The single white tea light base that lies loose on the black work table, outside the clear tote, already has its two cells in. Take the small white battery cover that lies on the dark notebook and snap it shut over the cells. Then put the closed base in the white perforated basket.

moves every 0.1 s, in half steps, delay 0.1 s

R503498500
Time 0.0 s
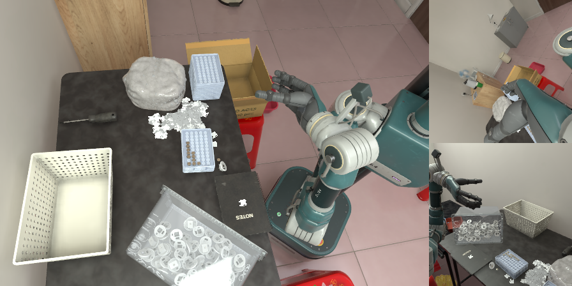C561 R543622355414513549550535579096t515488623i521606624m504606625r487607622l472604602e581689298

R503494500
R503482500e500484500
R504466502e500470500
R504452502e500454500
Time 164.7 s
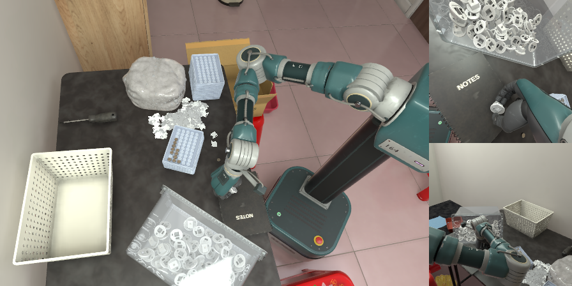C561 R537728334539589524424546453023t515528624i524566624m507567625r491540564l479539558e549672417

R499502498r499501498
Rt500501500i500501500m500499500l500501499
R500502500i500501500r500501498
R500502500t500501500i500501500m500499500r500501499
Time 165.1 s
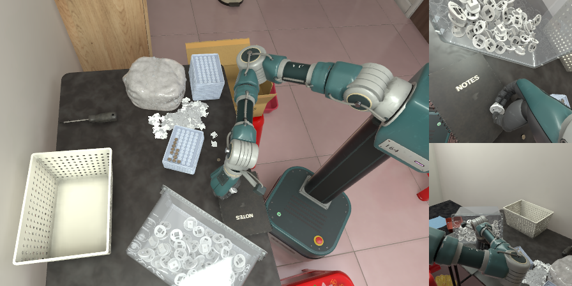C561 R537729334539589523424545453018t515530624i523563624m507564624r490541562l479540556e549672417

Rt500501500i500501501
Ri500501501
Rt500501500i500501501
Rt500501500m500499501
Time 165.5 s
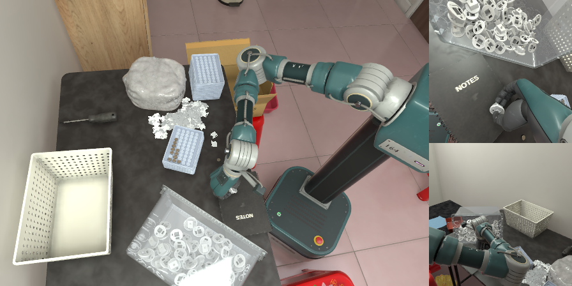C561 R537729334539589523424545453016t515531624i523562624m507563624r490541561l479540555e549672417

Rt500502500i500501501
hold
Rt500502500i501500500m500499500
Rt500503500i500499500
Rm500498499
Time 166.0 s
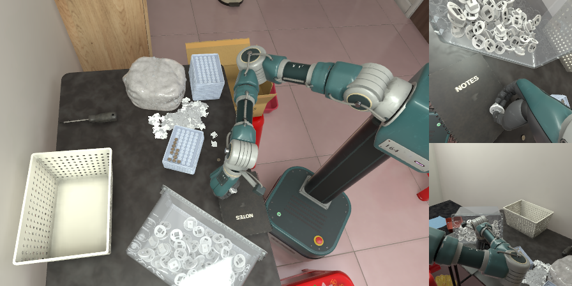C561 R536729334538589523424545453015t515532624i523562625m507562625r490541561l479540555e549672417

Rt500503499
Rt500504499
Rm500499500
hold
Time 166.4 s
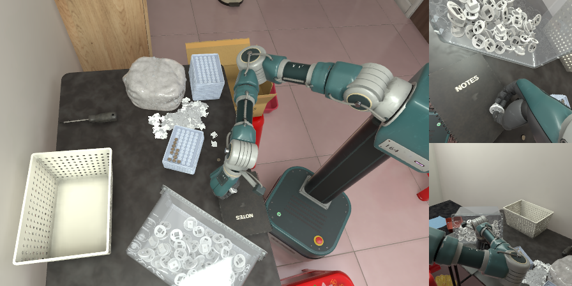C561 R537729334539589523424545453014t515532624i523561625m507561624r490541561l479540555e549672417

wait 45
Rt501504499
hold
hold
Rt500504499
hold
hold
Rt501507498i500498500m499497499
Rt502517494i499493498m499492497
Rt503528488i498487496m499487495r500500499l500500499
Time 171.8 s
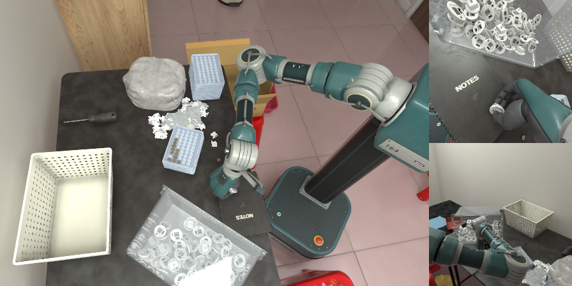C561 R536729334539589523424545453013t515533624i523561625m506561625r490541561l479540555e549672417

Rt504533485i498485494m499485493r500501497l500501498
Rt504532485i498485494
Rr500501497l500501498
Rr500501498l500501498
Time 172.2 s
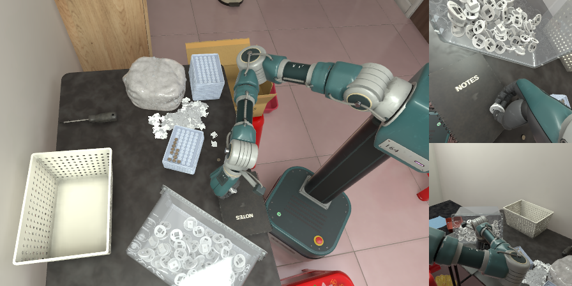C561 R537729334539589523424545453010t516535623i523560625m505560625r490542558l478541553e549672417

Rm500485493r500501498
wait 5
Rt501517494i499492497m500492497
Rt500501500i500499500m500499500
Rt500499500i500501500m500501500
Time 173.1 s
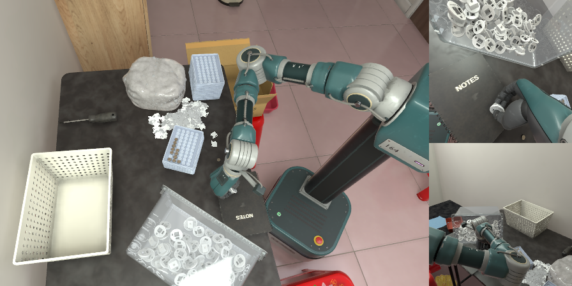C561 R537729334539589523424545453010t516535623i523560625m506560625r490543556l478542552e549672417

Rt500499500i500502500m500502500
Rt500499500i500503500m500502500
Rt500498500i500504500m500503500
Rt500492500i500510501m500509500r500498503l501498502
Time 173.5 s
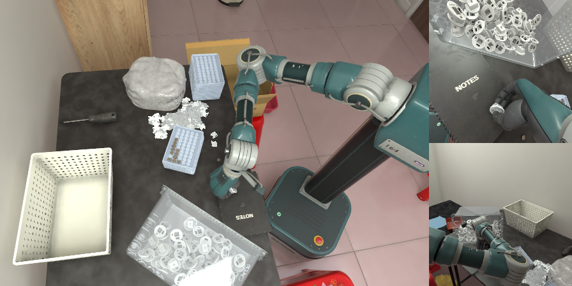C561 R537729334539589523424545453014t515532624i523561625m506561625r490543556l478542552e549672417

Rt500491500i501511501m500510500r500497504l500499503
Rt500494500i501513501m500511501r500498507l501498505
Rt500498500i501512501m501509501l500499503
R502502499t500501500i501512501r500500504
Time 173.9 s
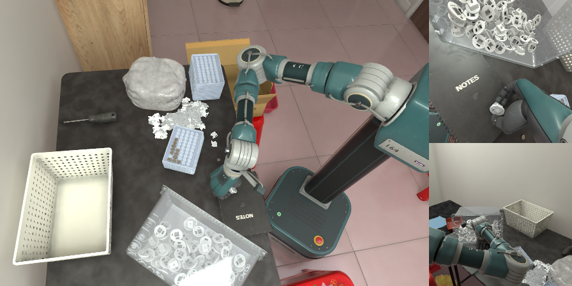C561 R537728334538589523424545453028t515524624i523566624m506567624r490540560l478541555e549672417

R502502499502500496500i502511502m501507502l500500502
R500502497505500494500i502511502r500500502
R500502497504500492500r500500502
R502502499504500492500i502510502m500505502l500500502
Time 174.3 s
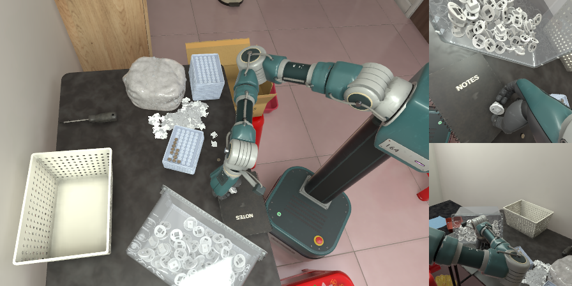C561 R537728334540588524425547454030t515524624i523569624m507571624r490540565l478540558e549672416

Ri502510502m500504502
R502504499504500495500m500503502
Rl501499501
hold
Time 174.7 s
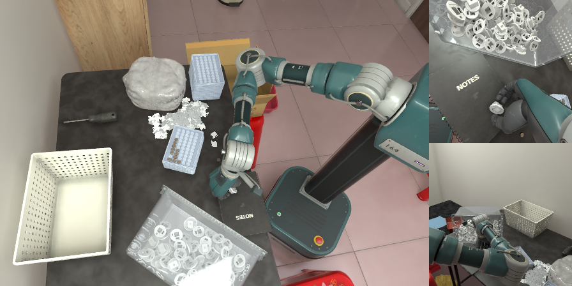C561 R537727334543586526426550455032t515524624i524571625m507572625r490540566l478540559e548673415

Rm500502501
Rm500501501
hold
R504504502
R505504504t500501500i501502501m500498500
R505506504t500502500i500499500m500497499l500500499
R504508502t500507499i499496499m500495498r500500497l500500498
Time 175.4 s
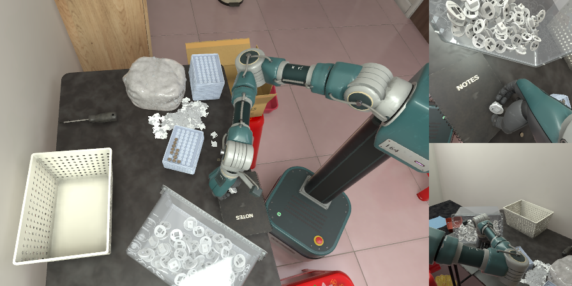C561 R537727334544586526427551455031t515525624i524571625m506571626r490540566l479539560e548673415

Rt501510498i499495499m500494498l501500497
R502506499t500506499i500498500m500497499r500500497
R500504497t500506499i500497500m500497500r500500497l501500497
R499504498t500505499i500498500m500497500r500500497
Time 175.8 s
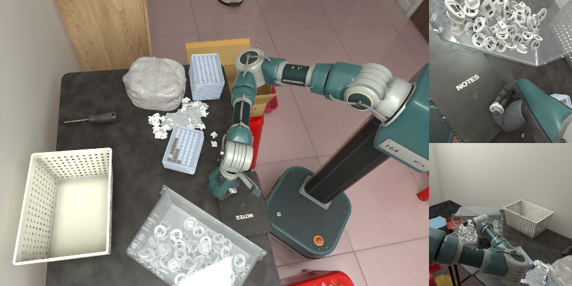C561 R537728334544586527427551455016t516533623i523565624m506564624r490540563l479539557e548673414

Rt500506499i500498500r500500497l500500497
Ri500498500m500497500r500500497
Rt500506499i500497500l500500498
Rt500505499i500498500r499501497l500501498
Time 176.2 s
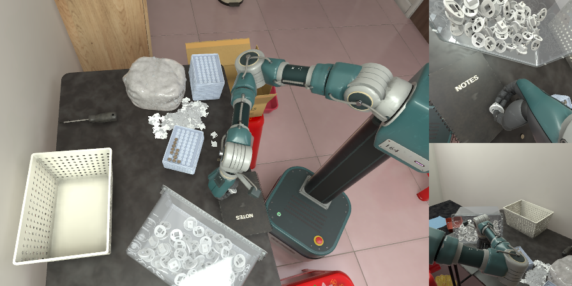C561 R536729334544586527427551455013t516534623i523563624m506562624r491540560l479539554e548674414

Rt500506498
Rt500507498
Rt501509498i500497500m500496499r500501499l500501499
Ri500497499
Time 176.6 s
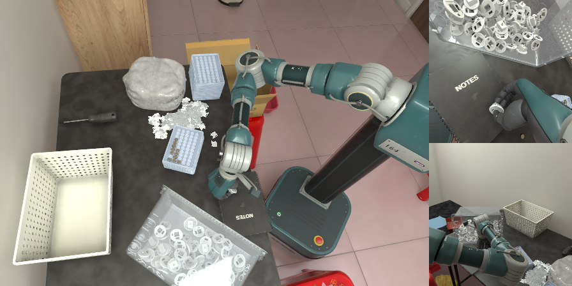C561 R536729334544586527427552455012t516534623i523562625m506561624r490541557l479540552e548674414

Rr500501499l500501499
Rr500501499l500501499
Rr500502499
hold
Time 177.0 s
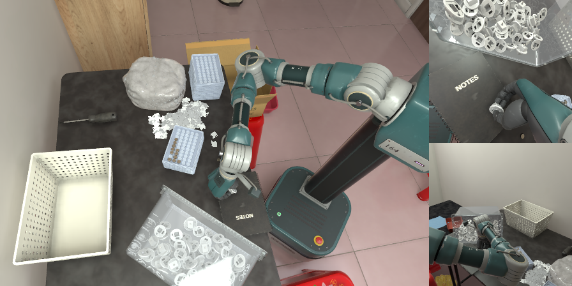C561 R536729334544586527427552455012t516534624i524561624m507561624r490542556l478541551e548674414

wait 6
Ri499499500
hold
hold
Ri500498500
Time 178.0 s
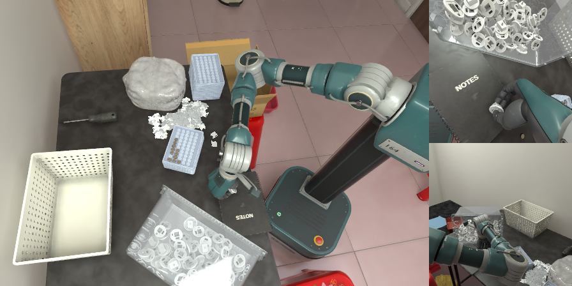C561 R536729334544586527427552455012t516534624i523561625m507561624r490543556l478542551e548674414

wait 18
Rt500509497
hold
hold
hold
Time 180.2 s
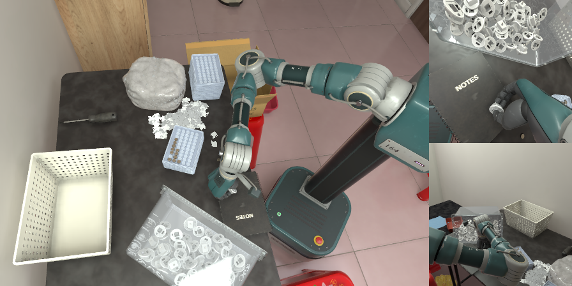C561 R536729334544586527427552455012t516534624i523561625m507561625r490543556l478542551e548674414

hold
hold
Rt501509497
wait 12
Rm499496498
hold
hold
Rm500497499
R503496498
R505484496500502503500
R507476490496504508500t500510497i500497499m500495498
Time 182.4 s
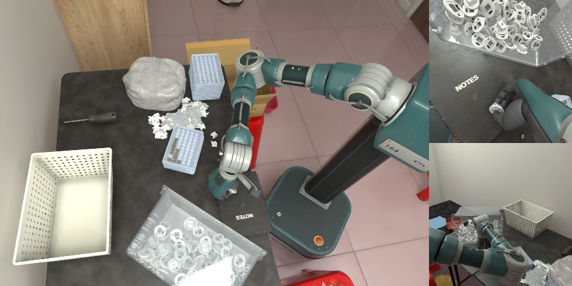C561 R536728334544586527427552455012t516534623i523561625m506561624r490543556l478542551e548674414

R510476480493506515500t500509498
R517482468492510520500
R521484460490514527500
R523482454488516531500t500509497
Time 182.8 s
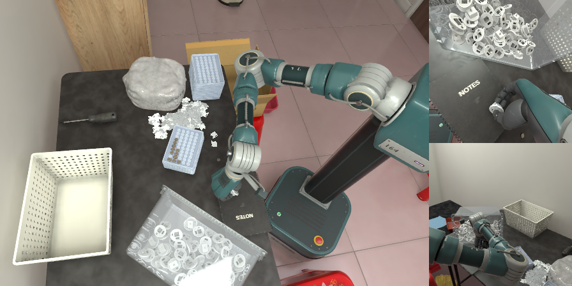C561 R538725330537590522421543457012t516535624i524562625m506561625r490543556l478542551e548674413

R523482454489516533500
R523486454489516533500
R523492454488516531500
R526496454488516531500
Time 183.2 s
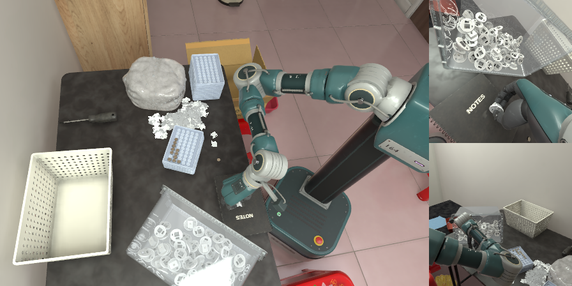C561 R541722320518598512409521464011t516535624i524562625m506561625r490543556l478542551e549682406

R526500454488516531500
R526504454488516531500
R524506455488516531500
R521506460490514530500
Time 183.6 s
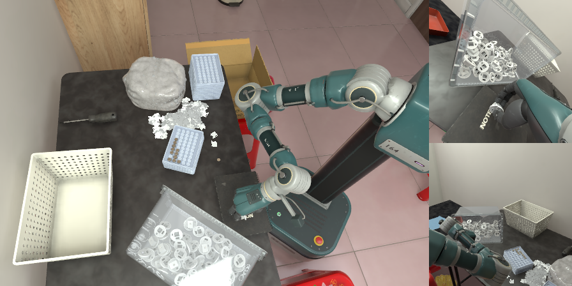C561 R545722311498600502403498474011t516535624i524562625m506561625r490543556l478542551e553694395

R517504468492512523500
R514506478495508516500
R508512487496504508500
R504514495
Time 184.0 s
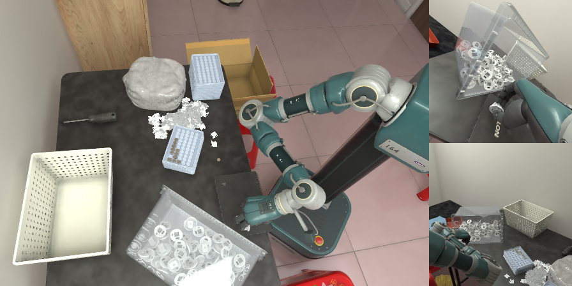C561 R547723304481598497403481483011t516535624i524562625m506561625r490543556l478542551e557701386

hold
R503502500501500502500
hold
hold
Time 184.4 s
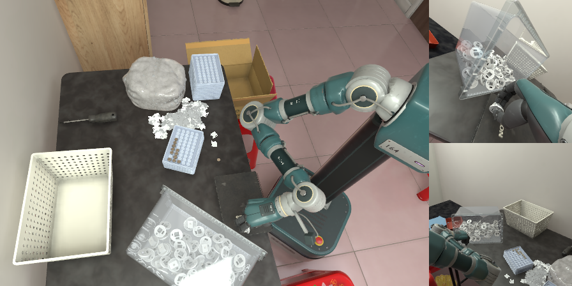C561 R547725303480598496403479484011t516535624i524562625m506561625r490543556l478542551e558701386

R501498502
hold
R501498502
R501498502
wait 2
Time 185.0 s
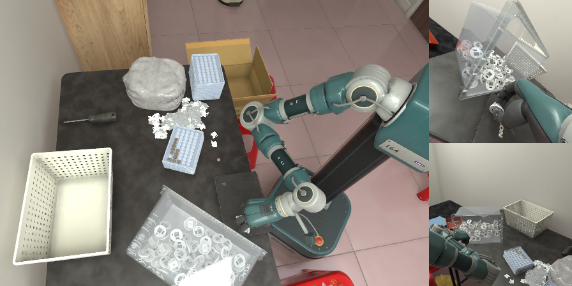C561 R547725303479598497404479484011t516535624i524562625m506561625r490543556l478542551e558701386

R503498500
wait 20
Ri499496499
hold
hold
hold
hold
hold
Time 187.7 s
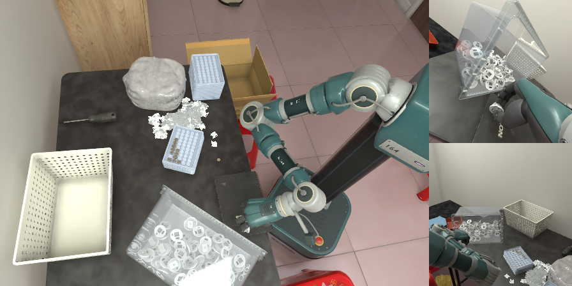C561 R547725303479598497404479484011t516535624i523562625m506561625r490543556l478542551e558701386

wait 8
R500502500500500493500e495492504
R497506500501500487500
R496506498502500486500
R499504498502500489500
hold
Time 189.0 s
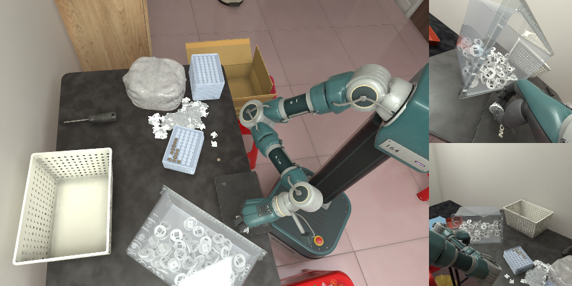C561 R547726303486599498402486484011t516535624i523562625m506561625r490543556l478542551e557700387

Rt500506498i500497499m500496498
R503500500t500502500i500499500m500499500
R506500501t500499500i500501500m500501500
R508500501502500499500t500499500i500502500m500502500
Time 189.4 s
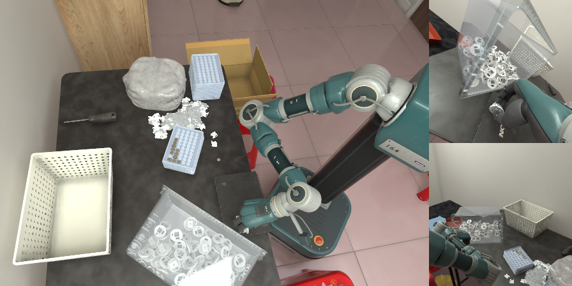C561 R547726303489599498402489484012t516534624i523561625m507561624r490543556l478542551e557700387

R510498500500500497500t500501500i499500500m500500499
R508498501500500497500t500501500i500501500m500500499
R508498501500500497500t500498500i500502500m500502500
R510500503t500490500i500509500m500509501r500499502l500499501
